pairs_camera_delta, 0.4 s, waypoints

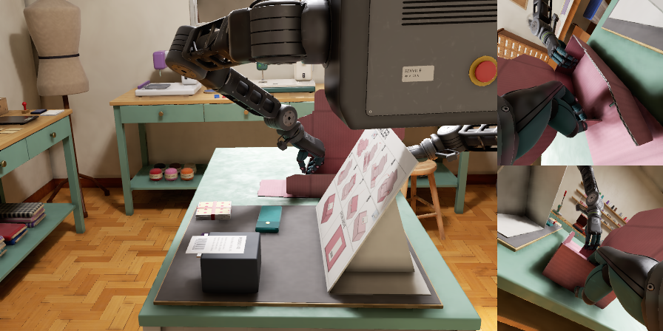R 418 51 1493, -37 86 37, -92 -40 3, 9, tips 14 38 122, 22 63 124, 3 60 124, -12 63 122. L 183 14 1531, -5 71 70, -100 -2 -5, 1, tips 14 -35 124, 21 -49 123, 4 -53 125, -13 -57 122. Base. Camera 1362, -3 -95 -31

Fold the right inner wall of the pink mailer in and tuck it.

R: position x=-1 y=+6 z=-5 rotation rx=-0.5 ry=-0.5 rz=+0.6 grip=+27 thumb thumb_x=+1 thumb_y=-18 thumb_z=+2 index index_x=+0 index_y=+14 index_z=+1 middle middle_x=+0 middle_y=+11 middle_z=+0 ring ring_x=+0 ring_y=+12 ring_z=+0 | L: position x=-5 y=+3 z=+0 rotation rx=-0.5 ry=-0.5 rz=-0.1 grip=+32 thumb thumb_x=+2 thumb_y=+15 thumb_z=+0 index index_x=+0 index_y=-20 index_z=+2 middle middle_x=+0 middle_y=-17 middle_z=+1 ring ring_x=+0 ring_y=-17 ring_z=+0 | base forward=+0 left=+0 turn_left=+0.0
